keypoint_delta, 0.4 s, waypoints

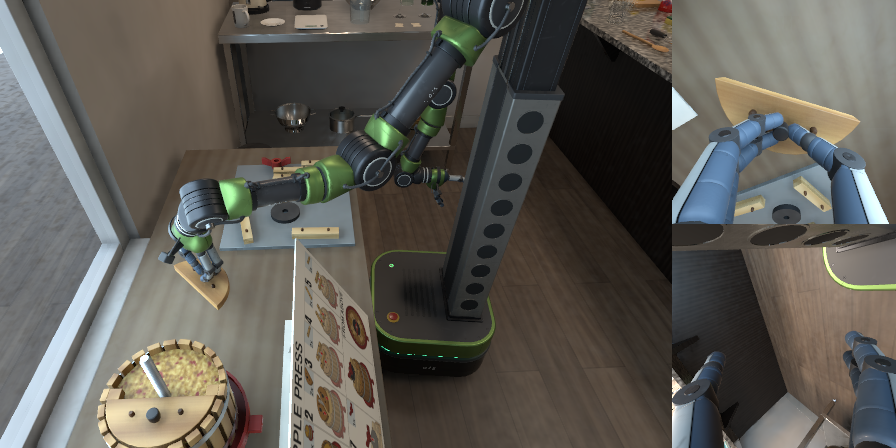R 467 1015 1321, 76 64 8, -65 75 12, 126, tips 0 -75 146, 12 74 147, -12 74 147. L -297 709 635, 2 100 1, -86 1 52, 5, tips 0 12 144, 12 -9 146, -12 -12 146. Base. Camera 1604, 0 67 75, 100 0 0

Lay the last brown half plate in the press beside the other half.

R500500500t500500500i500500500m500500500 L505378419512499509509497534t500479489i500515493m500516493 B500500500
